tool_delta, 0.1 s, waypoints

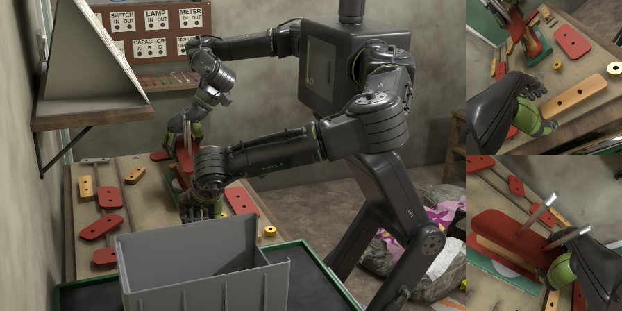R -132 532 1237, -1 100 0, -95 0 -32, 22, tips 17 32 119, 22 69 124, 4 69 122, -12 76 122, -28 77 110. L -58 577 933, 0 100 0, 31 0 -95, 54, tips 15 -12 124, 21 -81 125, 4 -82 125, -12 -81 121, -27 -84 109. Base. Camera 630, 0 40 92, 100 1 0

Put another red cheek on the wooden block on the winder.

R500500499500500500525t497483505i499508502m500508503r500503500l500503500 L500500500500500498500t500501500i500500500m500500500r500500500 B500500499
